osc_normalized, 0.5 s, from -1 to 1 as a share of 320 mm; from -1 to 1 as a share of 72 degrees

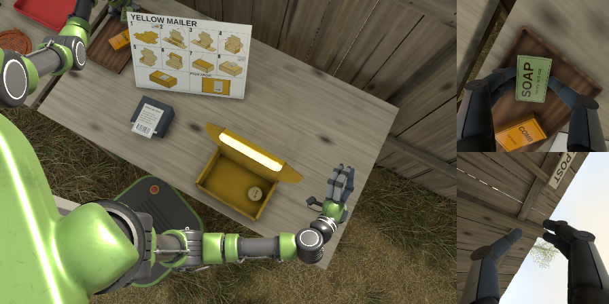R 624 -417 1154, 85 46 26, -47 42 78, 32, tips 0 -25 145, 12 24 147, -12 23 146. L 542 618 873, 10 14 -99, 77 -64 -1, 49, tips 0 32 145, 12 -32 147, -12 -37 146. Base. Camera 221 -359 2179, 18 20 -96, 75 -66 0

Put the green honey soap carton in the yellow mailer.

[0.001, 0.001, 0.000, 0.000, 0.000, 0.000, 0.50, 0.000, 0.000, 0.000, 0.000, 0.000, 0.000, 0.000, 0.000, 0.000, 0.000, 0.000, 0.053, 0.000, 0.000, 0.000, 0.51, 0.000, -0.015, -0.001, 0.000, 0.017, -0.001, 0.000, 0.009, 0.001, 0.000, 0.000, 0.000]
